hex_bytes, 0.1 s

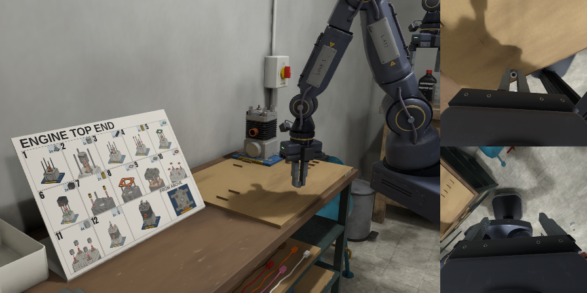R 726 88 1334, 0 100 0, 96 0 29, 110. L 228 387 998, 0 100 0, 95 0 32, 13. Base. Camera 1298, 0 27 96, 100 0 0

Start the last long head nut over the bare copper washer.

8008008008008008000008DE83F77580E805686FFF800800800
